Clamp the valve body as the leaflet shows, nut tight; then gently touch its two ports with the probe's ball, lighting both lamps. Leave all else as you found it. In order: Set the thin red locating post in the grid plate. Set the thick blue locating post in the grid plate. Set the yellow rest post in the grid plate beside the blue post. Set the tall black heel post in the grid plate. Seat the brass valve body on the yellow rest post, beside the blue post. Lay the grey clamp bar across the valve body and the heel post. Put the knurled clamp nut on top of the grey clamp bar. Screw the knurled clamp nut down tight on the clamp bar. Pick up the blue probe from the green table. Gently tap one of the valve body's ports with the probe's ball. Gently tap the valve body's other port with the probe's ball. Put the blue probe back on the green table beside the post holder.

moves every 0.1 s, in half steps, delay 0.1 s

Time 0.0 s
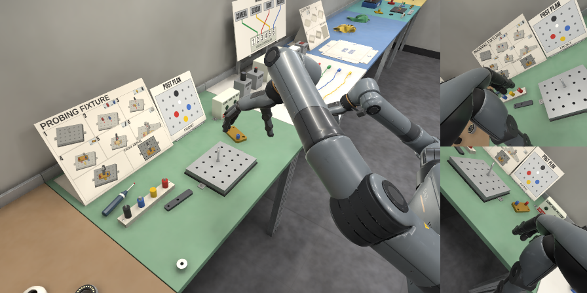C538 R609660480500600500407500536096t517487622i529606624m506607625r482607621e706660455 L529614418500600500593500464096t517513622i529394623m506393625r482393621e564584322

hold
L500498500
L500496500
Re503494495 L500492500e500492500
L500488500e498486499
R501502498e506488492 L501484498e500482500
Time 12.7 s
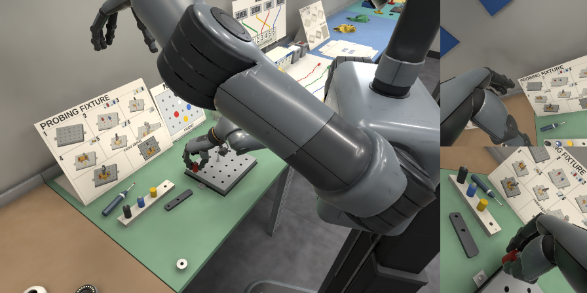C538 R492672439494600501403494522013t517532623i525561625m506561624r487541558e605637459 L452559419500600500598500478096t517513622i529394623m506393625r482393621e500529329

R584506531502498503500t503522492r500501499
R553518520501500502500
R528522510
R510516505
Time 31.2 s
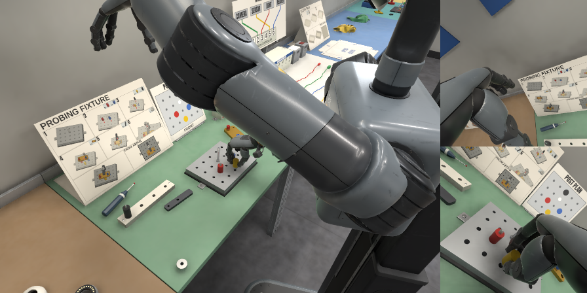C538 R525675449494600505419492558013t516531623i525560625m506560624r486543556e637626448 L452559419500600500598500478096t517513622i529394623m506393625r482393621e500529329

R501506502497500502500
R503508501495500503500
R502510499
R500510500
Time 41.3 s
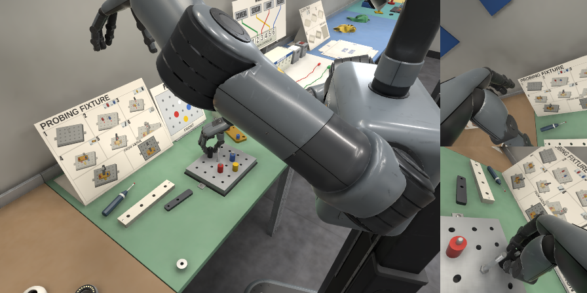C538 R502677467494600498401494486012t517532623i525562624m506560625r486543556e616612480 L452559419500600500598500478096t517513622i529394623m506393625r482393621e500529329

R502500499t501513496i500493498m500493497
R502498499t500499500i500499500m500499500
Ri500501500m500501500
Rt500499500i500502500m500502500
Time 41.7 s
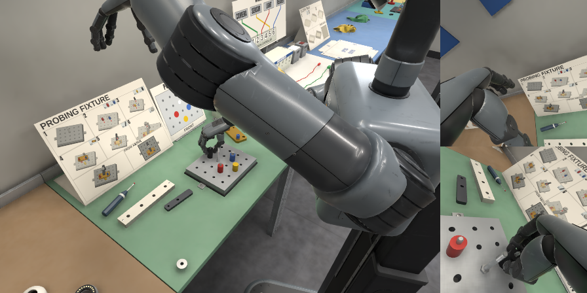C538 R502677467494600498401494487014t517531623i525563624m506560625r486543556e616613480 L452559419500600500598500478096t517513622i529394623m506393625r482393621e500529329

Rt500499500i500502500m500502500
Rt500498500i500503500m500502500
Rt500492500i501509500m500510500r500499504
Rm500512499r500497506
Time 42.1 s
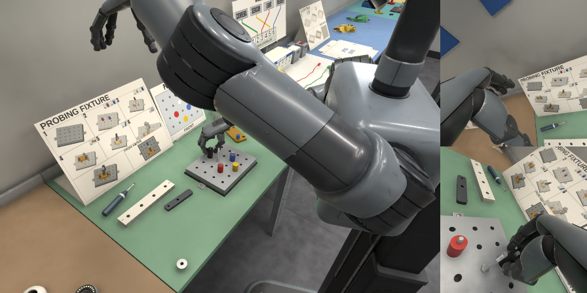C538 R502677467494600498401494487020t517528623i525566625m506564625r486543556e616613480 L452559419500600500598500478096t517513622i529394623m506393625r482393621e500529329

Ri500504500m500508499r500498507
Rm500502500r500499506
Rm500499500r500500504
Rr500500503
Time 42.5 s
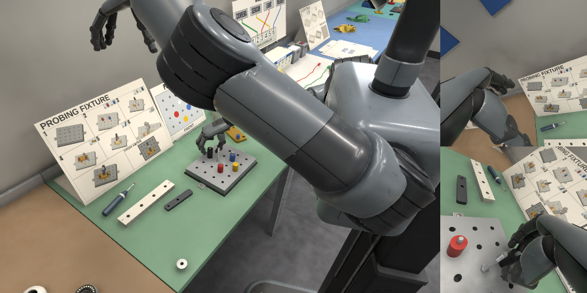C538 R502677467494600498401494487034t517522623i526572625m506573624r487540565e616613480 L452559419500600500598500478096t517513622i529394623m506393625r482393621e500529329

Rm500499500
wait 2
R500480500
R501460502500506500500t500496500i500503500m500503500
R510464515500530500500t500491500i501509500m500509500
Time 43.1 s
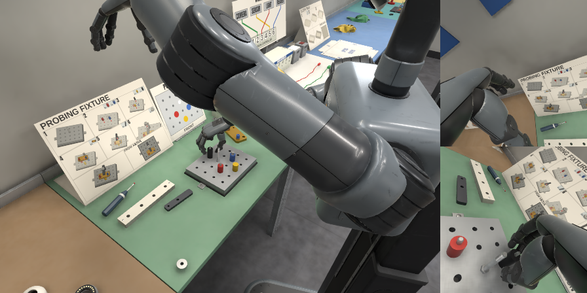C538 R502676467494600498401494487034t517522623i526572625m506572624r487540567e617612481 L452559419500600500598500478096t517513622i529394623m506393625r482393621e500529329

R521480532499556498500t500486500i501514500m500514500
R526494540499570498500t500483500i502516500m500516500
R527502542501574497500t500485500i501514500m500514500
R527506542501574497500t500491500
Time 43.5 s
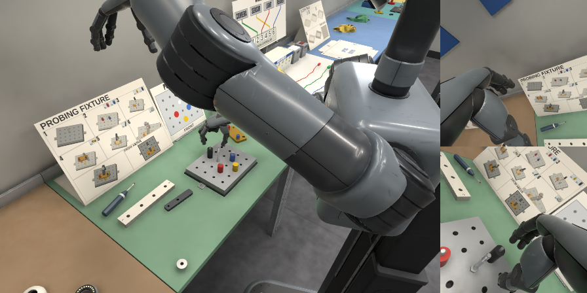C538 R506670473494600499402494521061t517508623i527586625m506586625r487540567e622619472 L452559419500600500598500478096t517513622i529394623m506393625r482393621e500529329

R525508543501574497500
R524508541501576497500
R524508541501576497500
R524506541499574498500e462540460
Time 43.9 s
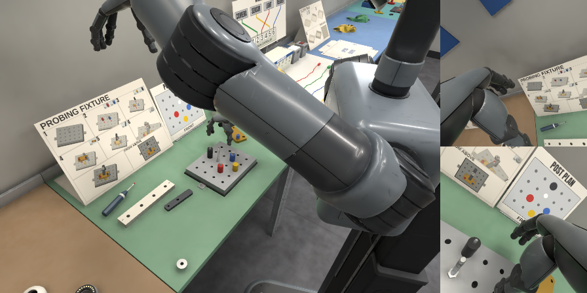C538 R511671481496600501423496564079t517499623i528594625m506594625r487540567e621632458 L452559419500600500598500478096t517513622i529394623m506393625r482393621e500529329

R525508543499574498500e455536467
R524506541501576497500e448534471
R524506541501576497500
R524506541499574498500
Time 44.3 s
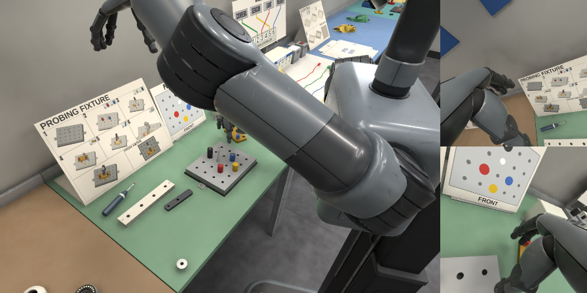C538 R517673492498600502476498597079t517499623i528594625m506595625r487540567e612640450 L452559419500600500598500478096t517513622i529394623m506393625r482393621e500529329

R524508541499574498500
R524508541499574498500
R524506541499574498500e430510495
R526506540497574499500e430504502
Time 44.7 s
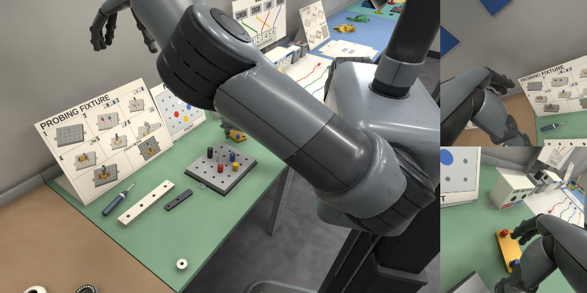C538 R522674501499600502531499595079t517499623i528595625m506595625r487540567e598645446 L452559419500600500598500478096t517513622i529394623m506393625r482393621e500529329

R524506541497574499500e428500503
R523506540500570500500e416500487
R520504535500562500500e406500468
R511504517499536498500e432498472
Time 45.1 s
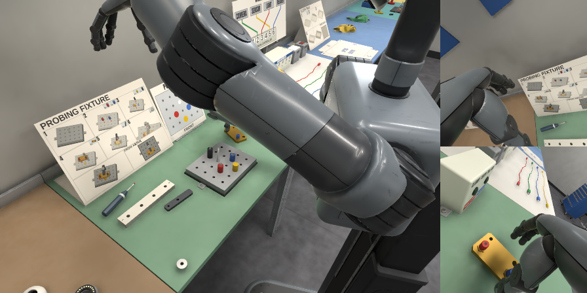C538 R528675510499600501576500565079t517499623i528595625m506595625r487540567e583645445 L452559419500600500598500478096t517513622i529394623m506393625r482393621e500529329

R504502502499512498500
hold
hold
R499528503502498499500t500503500i500498500m500497500
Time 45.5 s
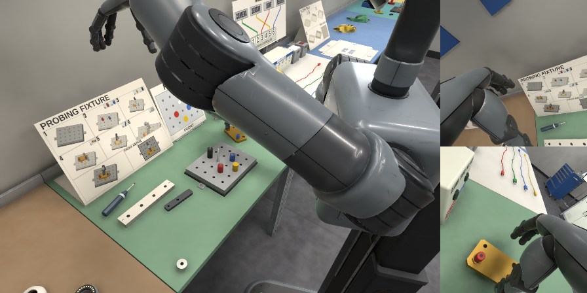C538 R529675512499600500586501552079t517499623i528595625m506595625r487540567e574645441 L452559419500600500598500478096t517513622i529394623m506393625r482393621e500529329

R498552504t500505500i500495500m500495500
R499556503501498497500
R500546500t500505500i500498500m500498500
R502532499t500514500i500494500m500494499r500500498
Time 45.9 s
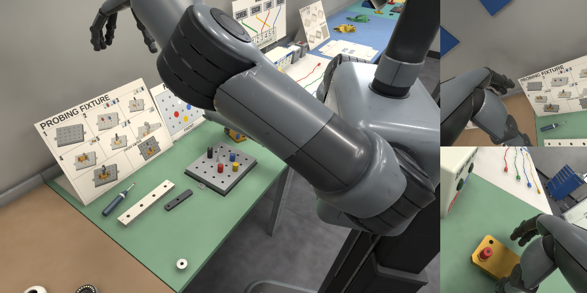C538 R529684513501600500585499553071t517503623i528590625m506590625r487540567e575645440 L452559419500600500598500478096t517513622i529394623m506393625r482393621e500529329

R502518499t500505500i500495500m500495500r500500501
R500508500t500504500i500495500m500495500r500500501
Rt500498500i500495500m500495501r500500501
Ri500495500m500495500
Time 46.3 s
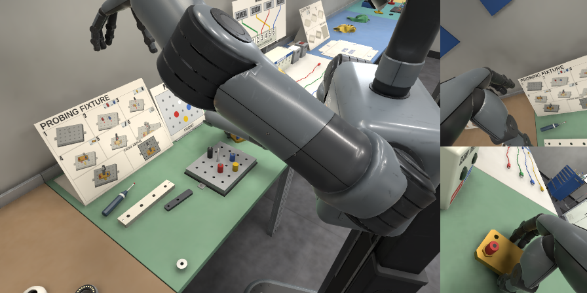C538 R529688513500600501585499553059t517510623i527585625m506585624r487540567e575645440 L452559419500600500598500478096t517513622i529394623m506393625r482393621e500529329

Ri500495500m500495500
Ri500495500m500495500
Rt500504500i500499500m500499500
Rt501516499i500494499m500495499r500500498
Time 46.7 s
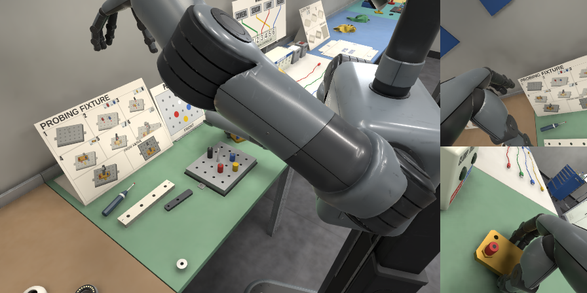C538 R529688513500600501585499553056t516508623i527581625m506581625r487540567e575645440 L452559419500600500598500478096t517513622i529394623m506393625r482393621e500529329

Rt502527497i499490499m500490498r500500497
R500504500t502531495i499486498m500487497r500500497
R500498500r500500497
R501488497500498500500t503531494i499484497m500484496r500500497
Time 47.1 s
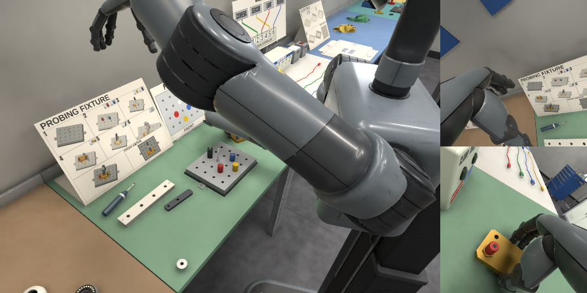C538 R529688513500600500585500553052t516511623i527580625m506580625r487540564e575645440 L452559419500600500598500478096t517513622i529394623m506393625r482393621e500529329

R499468484500486500500r500500497
R496448467502470499500r500500497
R494444442502448499500
R494444423500432500500r500501497e583510470
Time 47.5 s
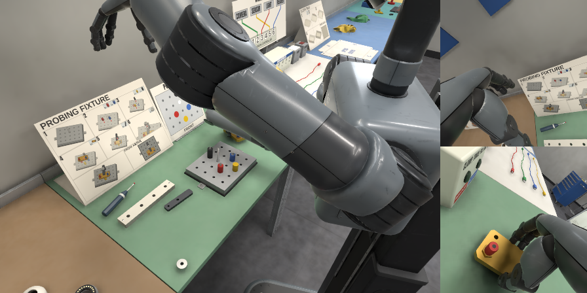C538 R528683510500600500579499562052t516511624i527579624m506580624r487540560e578647437 L452560420500600500598500478096t517513622i529394623m506393625r482393621e500530329

R492448417500424500500e593506474
R490452418500422500500e597496495
R489456419500424500500m500485496r500501499e600486514
R490456418500424500500e590480518
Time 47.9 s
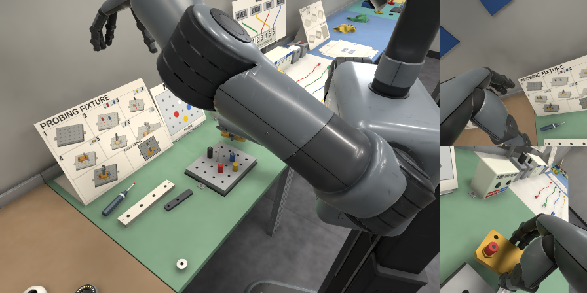C538 R527673493501600501535499594052t516511624i527579624m506579624r487541558e598648433 L452559419500600500598500478096t517513622i529394623m506393625r482393621e500530329

R491456416497422499500e575482499
R490454414497422499500
R489454417498424501500
R490458421498428501500
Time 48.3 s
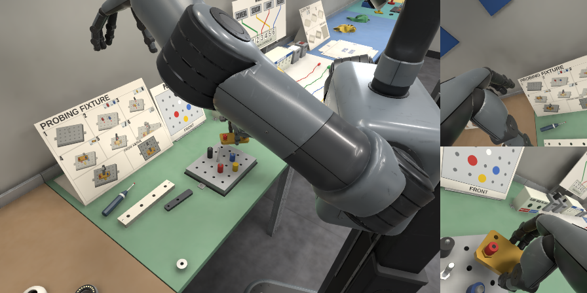C538 R525665475501600501478499598052t516511624i527579624m506579624r487542557e615643434 L452559419500600500598500478096t517513622i529394623m506393625r482393621e500529329

R492468443498446501500
R496480467498466501500
R496486479498478501500e514490517
R496486479500480500500
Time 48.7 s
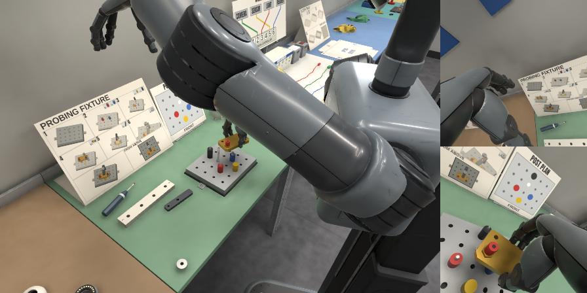C538 R523659462500600501441499581052t516511624i527579624m506579624r487542557e624639437 L452559419500600500598500478096t517513622i529394623m506393625r482393621e500529329

R497486476500480500500e503504475
R497486476498480501500e484524394
R498486475498480501500e460528326
R499504477500480500500e468510350
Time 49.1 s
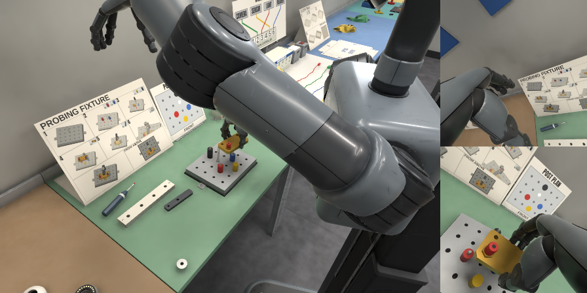C538 R522657457500600500429500571052t516511624i527579624m506579624r487542557e623640429 L452559420500600500598500478096t517513622i529394623m506393625r482393621e500529329

R499540477502480499500e517488453
R500564481502484499500e548482531
R503562493500492500500e544484550
R503542501e528490544
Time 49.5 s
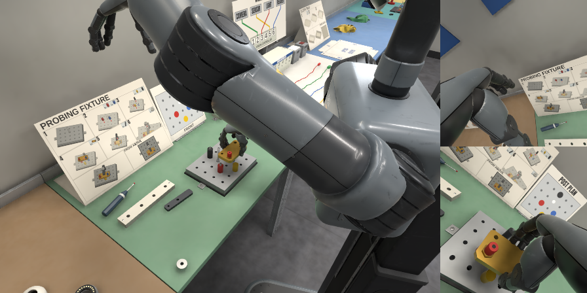C538 R522664452500600501420499560052t516511624i527579624m506579624r487542557e625640414 L451559418500600500598500478096t517513622i529394623m506393625r482393621e500529329

R500520500e516494532
R500506496e509496521
hold
hold
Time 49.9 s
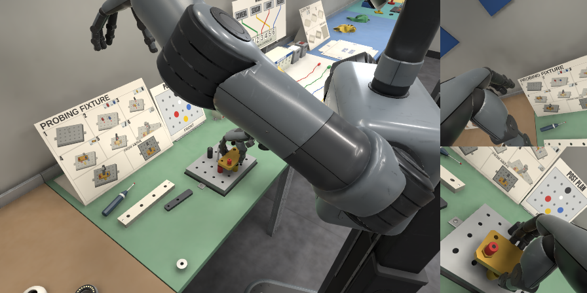C538 R522671453500600501420499559052t516511624i527579624m506579624r487542557e629638421 L452559419500600500598500478096t517513622i529394623m506393625r482393621e500529329

R501494502
hold
R498494501498498501500
R497494502497498502500e500500519
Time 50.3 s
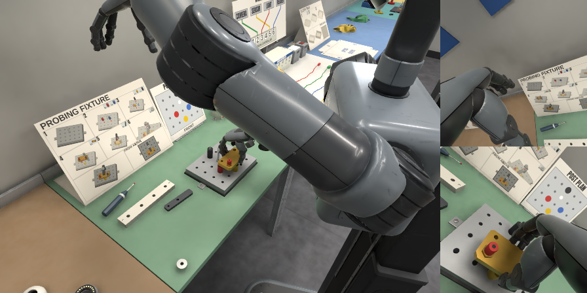C538 R522671453500600501420499559052t516511624i527579624m506579624r487542557e629638422 L452559419500600500598500478096t517513622i529394623m506393625r482393621e500529329

R496494505496500500500e501500528
R497496507496500500500e501498528
R498500504e503498519
R500504500e504498509
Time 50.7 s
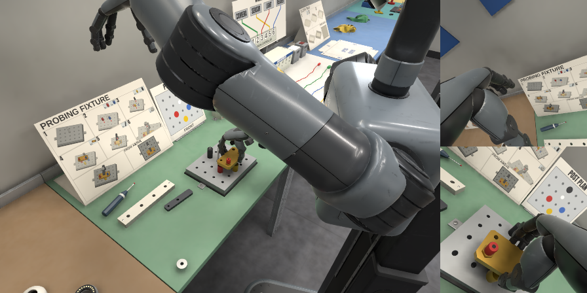C538 R521671454499600498419500559052t516511624i527579624m506579624r487542557e629638426 L452559419500600500598500478096t517513622i529394623m506393625r482393621e500529329

R501504497
R502508499
R502512499
R502514499
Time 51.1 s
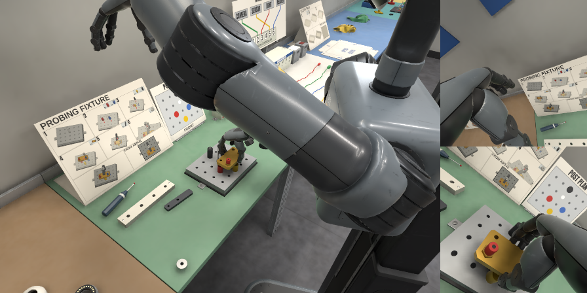C538 R521672454498600498419500559052t516511624i526579624m506579624r487542557e629637427 L452559419500600500598500478096t517513622i529394623m506393625r482393621e500529329

R502516499
hold
hold
R502510499
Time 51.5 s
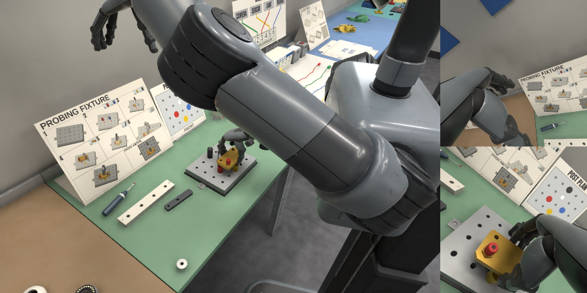C538 R521672454498600499419499559052t516510624i526578624m506579624r487542557e630637427 L452559419500600500598500478096t517513622i529394623m506393625r482393621e500529329

R502506499
R502504499
hold
hold
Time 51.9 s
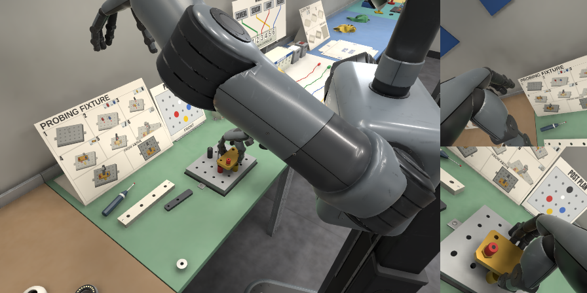C538 R521672454498600498419500559052t516510624i526579624m506579624r487542557e630637427 L452559419500600500598500478096t517513622i529394623m506393625r482393621e500529329

hold
R502508499498500497500
R502512499496500498500
R502514499495500496500
R502516499
R500518500497500495500
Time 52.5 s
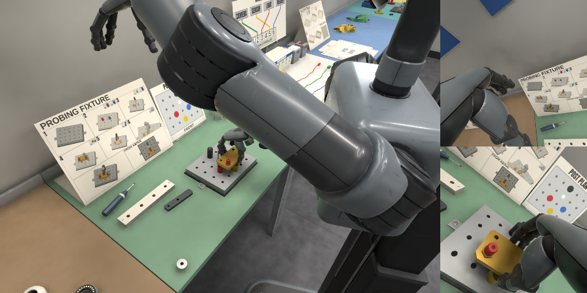C538 R521672454498600497419500559052t516510624i526579624m506579624r487542557e629637427 L452559419500600500598500478096t517513622i529394623m506393625r482393621e500529329

hold
R502516499i499487499m500487498r500501499
hold
R502514499
R502510499
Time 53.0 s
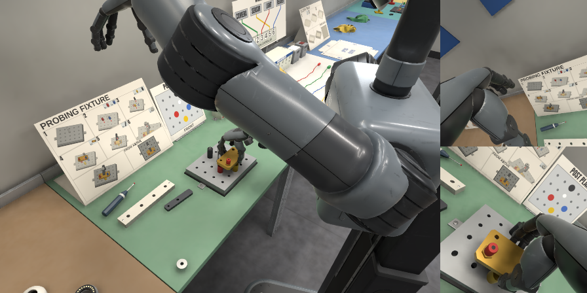C538 R521672454499600497419501559052t516510623i526579624m506579624r486543556e629638428 L452559419500600500598500478096t517513622i529394623m506393625r482393621e500529329

R502506499
R500504500
hold
R502506499
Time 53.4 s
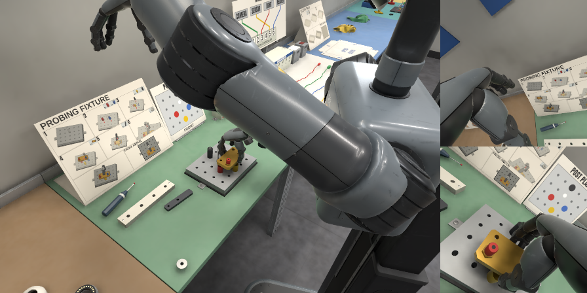C538 R521672454500600496419502559052t516510623i526579625m506579624r486543556e628638428 L452559419500600500598500478096t517513622i529394623m506393625r482393621e500529329

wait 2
R500508500
R500512500496500498500
R502514499495500496500
R502516499
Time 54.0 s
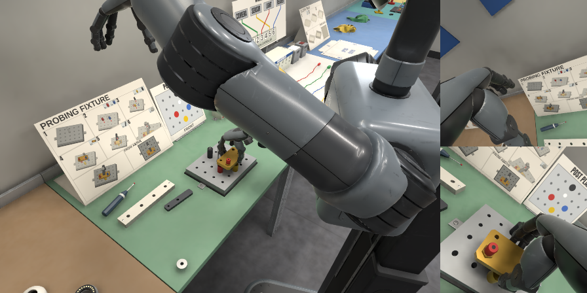C538 R521672454500600496419502559052t516510623i526579625m506579624r486543556e628638428 L452559419500600500598500478096t517513622i529394623m506393625r482393621e500529329

R500518500497500495500
R502516499
hold
hold
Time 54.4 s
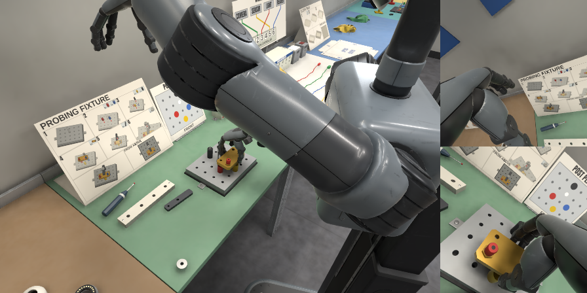C538 R521673454501600495419504559052t516510623i526579625m506579624r486543556e628638428 L452559419500600500598500478096t517513622i529394623m506393625r482393621e500529329

R502510499
R502506499
R502504499
hold
hold
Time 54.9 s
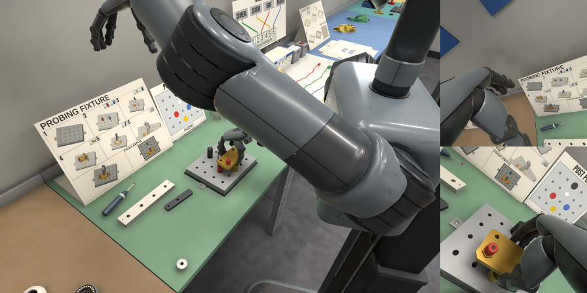C538 R521672454501600494419504559052t516511623i526579625m506579624r486543556e628638428 L452559419500600500598500478096t517513622i529394623m506393625r482393621e500529329

hold
R502508499t505531494i499485498
R500510500496500498500
R502514499495500496500
R502516499
R502518499497500495500
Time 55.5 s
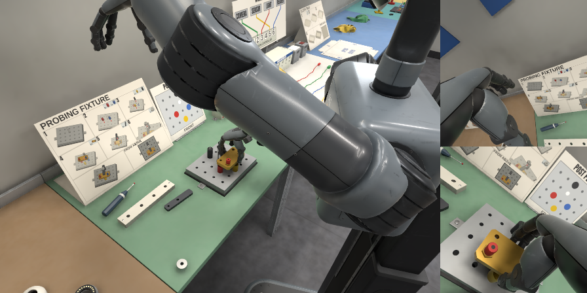C538 R521673454501600493419505558052t517511623i526579625m506579624r486543556e627638428 L452559419500600500598500478096t517513622i529394623m506393625r482393621e500529329

hold
hold
R502512499
R502508499
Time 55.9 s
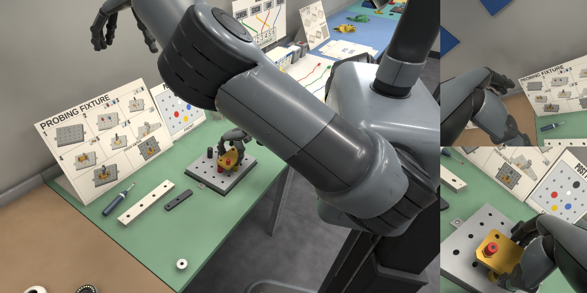C538 R521673454502600493419506558052t517510623i526579625m506579624r486543556e627639429 L452559419500600500598500478096t517513622i529394623m506393625r482393621e500529329

R502508499
hold
hold
hold
R502510499496500498500
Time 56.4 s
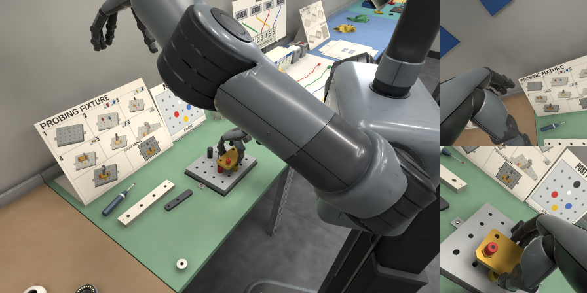C538 R521673454503600492419507558052t517510623i527579625m506579624r486543556e627639429 L452559419500600500598500478096t517513622i529394623m506393625r482393621e500529329

R502514499
R502516499
R502518499497500495500
hold
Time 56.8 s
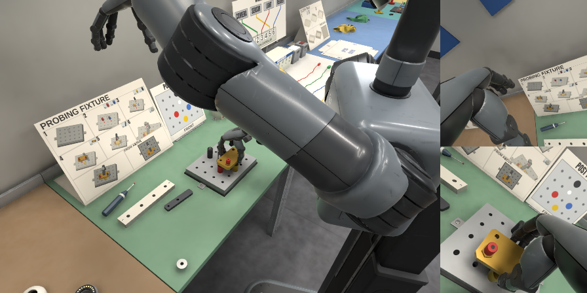C538 R521673454502600492419507558052t517510623i526579625m506579624r486543556e627639429 L452559419500600500598500478096t517513622i529394623m506393625r482393621e500529329

hold
R502512499t503532494
R502508499
hold
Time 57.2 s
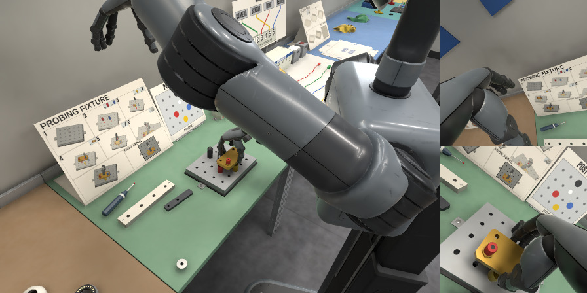C538 R521673454503600491419508558052t517510623i527579625m506579624r486543556e626639429 L452559419500600500598500478096t517513622i529394623m506393625r482393621e500529329

hold
hold
R502500499
R502492499
R500490500497500499500
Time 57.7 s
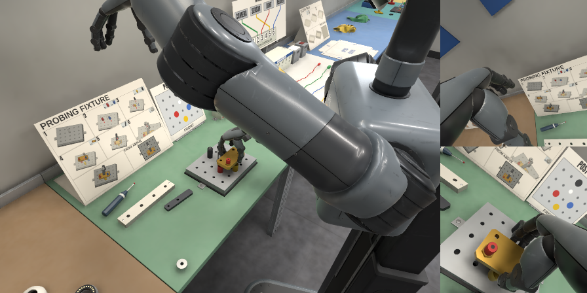C538 R521672454504599490419509558052t517511624i527580625m506580625r486543556e626639429 L452559419500600500598500478096t517513622i529394623m506393625r482393621e500529329

R500490500497498499500
R499492498497498499500
hold
R500494500
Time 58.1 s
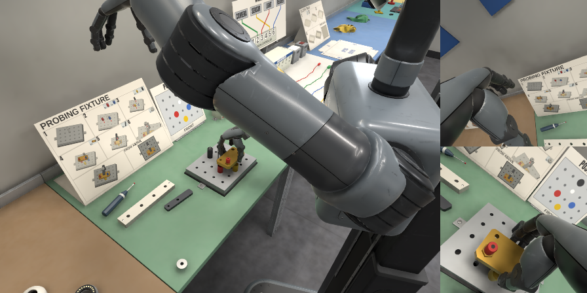C538 R521672454505599489418510557052t517511624i527580625m506580625r486543556e626639430 L452559419500600500598500478096t517513622i529394623m506393625r482393621e500529329

hold
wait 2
R502496499
R503496498503502501500t502530494i499484497m500485496
R502494496504502502500
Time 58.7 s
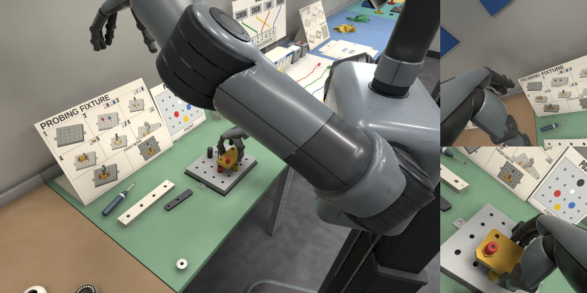C538 R521672454505599489418510557052t517511624i527580625m506580625r486543556e625639430 L452559419500600500598500478096t517513622i529394623m506393625r482393621e500529329

R502496496
R502500499501500502500
R502504499
R502506499
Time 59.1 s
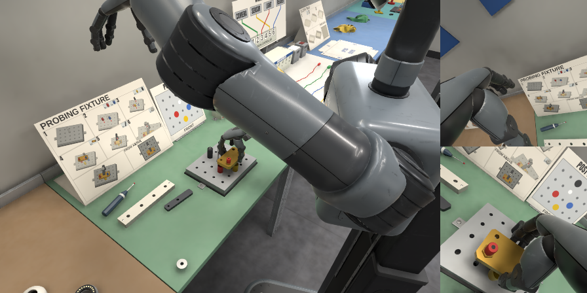C538 R521672453504599490419509558052t516511623i527580625m506580625r486543556e627639429 L452559419500600500598500478096t517513622i529394623m506393625r482393621e500529329

R500506500
R500506500
R500506500
R502506499
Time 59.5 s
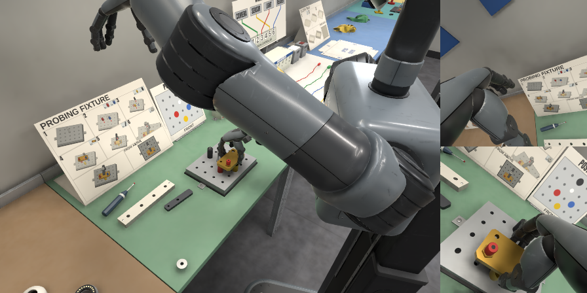C538 R521674454503600491419508558052t516511623i527580625m506580625r486543556e627639429 L452559419500600500598500478096t517513622i529394623m506393625r482393621e500529329

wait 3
R502500499t502523496i499488498m500488497
Rt501508500i500496500m500496500
R502498499t500499500i500501500m500501500
R502494499t500499500i500501500m500501500
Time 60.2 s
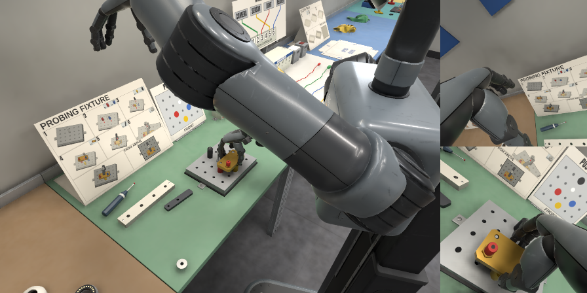C538 R521675453503600491419508558054t516510624i527581625m506581625r486543556e627639428 L452559419500600500598500478096t517513622i529394623m506393625r482393621e500529329

R502480499t500499500i500501500m500501500
R502464499500502500500t500498500i500502500m500502500
R500448500t500495500i500505500m500505500r500499502
R500442500r500499505
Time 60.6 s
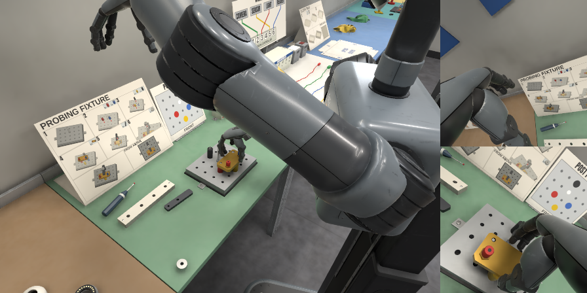C538 R521670453503600491419508559058t516508624i527583625m506583625r486543556e627639429 L452559419500600500598500478096t517513622i529394623m506393625r482393621e500529329

R499462498t501498500r500499505
Rt501500500m500501499r500499505
R500498500r500499505
Rt500501500r500499504
